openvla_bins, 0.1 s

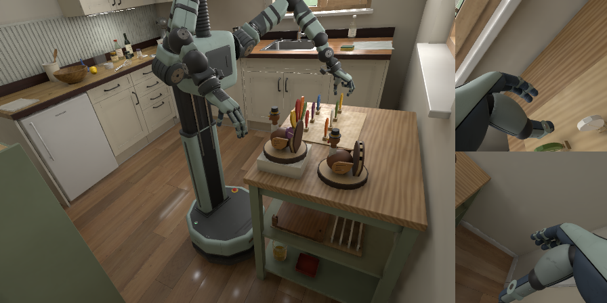R 10 -69 733, 11 83 55, 73 31 -61, 81, tips 13 -10 103, 18 89 104, 3 90 105, -11 90 102. L 555 -283 1223, 9 83 55, -91 -15 38, 43, tips 13 -11 105, 20 -66 106, 5 -67 105, -8 -34 55. Base. Camera 699, -11 -83 -55

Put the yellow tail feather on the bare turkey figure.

128 128 128 128 128 128 255 128 128 128 128 128 128 128 128 128 128 128 128 136 122 144 128 130 129 136 128 128 128 128 128 128 128 128 128 128 128 128 128 128 128
